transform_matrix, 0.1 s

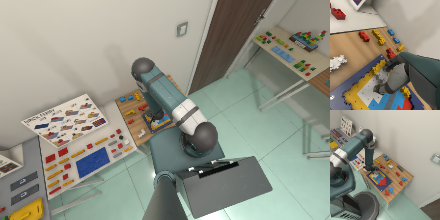R 379 170 46, -10 -4 -99, 90 43 -11, 54, tips 15 11 125, 20 79 125, 4 82 125. Base. Camera -4 156 994, 41 -11 -91, -27 -96 0
matrix: -0.429 0.898 -0.099 0.379 0.903 0.427 -0.045 0.170 0.002 -0.109 -0.994 0.046; gripper: 0.054; thumb: 0.015 0.011 0.125; index: 0.020 0.079 0.125; middle: 0.004 0.082 0.125
base: 0.000 0.000 0.000

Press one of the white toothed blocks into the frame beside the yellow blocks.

matrix: -0.429 0.894 -0.127 0.377 0.903 0.425 -0.060 0.168 0.001 -0.141 -0.990 0.051; gripper: 0.036; thumb: 0.015 0.023 0.124; index: 0.021 0.075 0.126; middle: 0.004 0.070 0.125
